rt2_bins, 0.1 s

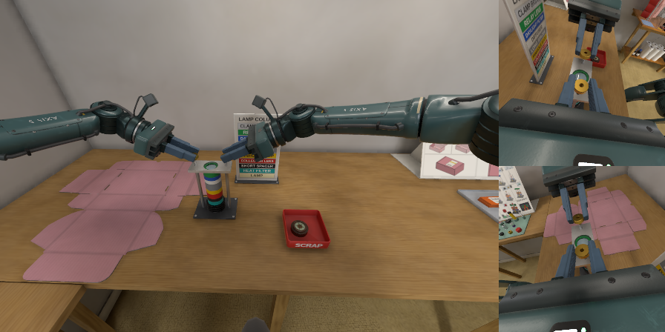R 535 74 203, 0 89 -45, 100 1 0, 23. L 535 165 205, 1 -89 -46, -100 -1 0, 23. Base. Camera 118 3 450, 83 2 -56, 3 -100 0

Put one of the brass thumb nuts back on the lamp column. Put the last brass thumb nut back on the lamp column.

0 128 129 128 128 128 128 223 128 128 128 128 128 128 223 128 128 128
